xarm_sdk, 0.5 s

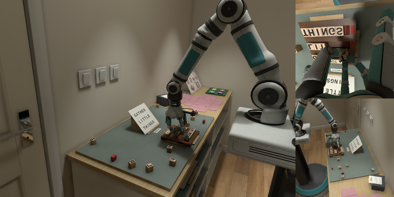R 451 -63 85, -5 -14 -99, 84 53 -12, 22, tips 0 -18 147, 109 -36 133, 10 13 146, -12 18 148, -106 -34 135. Base. Camera 122 889 566, 45 -84 -30, -88 -48 3
arm.set_servo_cartesian([451.0, -62.9, 84.6, -173.2, 5.0, 122.8])
arm.set_gripper_position(118)
arm.move_thumb(0.0, -18.3, 147.3)
arm.move_index(108.7, -35.6, 133.0)
arm.move_middle(10.3, 13.4, 146.0)
arm.move_ring(-11.9, 18.2, 147.9)
arm.move_little(-106.3, -34.3, 135.0)
base.move(0.0, 0.0, 0.0)

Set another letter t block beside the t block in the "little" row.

arm.set_servo_cartesian([436.1, -111.8, 85.4, -169.8, 6.4, 108.6])
arm.set_gripper_position(39)
arm.move_thumb(0.0, -14.4, 146.0)
arm.move_index(109.1, -35.8, 132.8)
arm.move_middle(10.3, 13.2, 146.0)
arm.move_ring(-10.5, 13.3, 146.3)
arm.move_little(-106.2, -34.1, 135.1)
